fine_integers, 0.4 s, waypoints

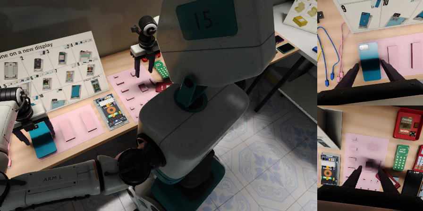R 421 -150 926, 0 0 -100, -21 -98 0, 62. L 455 377 859, 0 0 -100, -20 -98 0, 85. Base. Camera -91 364 1665, 35 -47 -81, -69 -71 12
42065,-15038,92608,31235,-3308,21,6236,45454,37735,85899,-31233,3210,35,8527,0,0,0

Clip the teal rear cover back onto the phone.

42081,-15050,92587,31234,-3306,18,6236,45636,37577,84522,-31221,3198,22,8527,11,18,4
